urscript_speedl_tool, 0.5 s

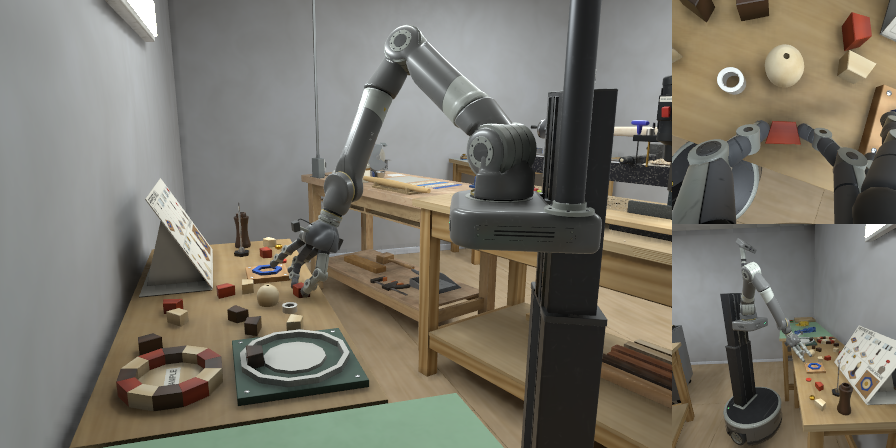R -101 454 1295, -42 89 -19, -52 -7 85, 36, tips 0 -32 176, 30 122 158, 0 28 178, -30 122 160. Base. Camera 1366, 0 22 98, 100 2 0

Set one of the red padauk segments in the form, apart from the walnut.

speedl(in_tool([0.027, -0.011, -0.032, -0.02, 0.00, 0.05]), a=5)
rq_move(221)
set_thumb([0.000, 0.006, -0.001])
set_index([0.000, -0.015, 0.012])
set_middle([0.000, -0.003, 0.000])
set_ring([0.000, -0.015, 0.010])
set_base([0.000, 0.000, 0.000])
